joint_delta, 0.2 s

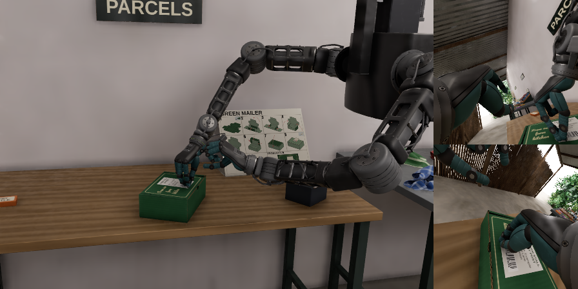R joints 96 28 -141 78 -18 1 132, 640 -139 95, 7 13 -99, 80 59 13, 0, tips 16 43 124, 24 51 126, 6 48 124, -10 43 56. L joints 44 25 -84 91 112 54 -53, 606 -40 209, 82 -42 -40, -44 0 -90, 19, tips 15 -23 124, 15 -70 125, 6 -44 74, -10 -41 66. Torso joints 411. Base. Camera 885 1236 597, -24 -94 -25, -97 24 3

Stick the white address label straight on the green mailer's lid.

R520500488513508502503500t500509497i498494498m499497499r500500500 L500500500500501500499501t500500500i500500500m500500500r500500500 B500500500
